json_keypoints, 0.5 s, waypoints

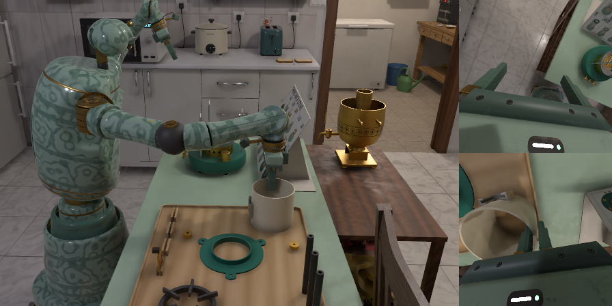R 640 -459 96, 0 0 -100, 19 98 0, 12. L 415 342 346, 42 0 -91, -1 -100 0, 110. Base. Camera 294 -1541 705, 18 90 -41, 98 -19 1
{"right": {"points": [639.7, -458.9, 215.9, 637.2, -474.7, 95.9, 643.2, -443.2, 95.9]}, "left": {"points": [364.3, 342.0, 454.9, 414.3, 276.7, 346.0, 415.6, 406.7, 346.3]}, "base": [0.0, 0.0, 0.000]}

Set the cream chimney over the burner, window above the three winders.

{"right": {"points": [640.2, -454.7, 232.2, 638.0, -464.3, 112.2, 642.0, -444.6, 112.2]}, "left": {"points": [364.8, 341.6, 455.9, 414.0, 276.3, 346.7, 415.3, 406.3, 346.9]}, "base": [-0.1, 0.4, 0.000]}
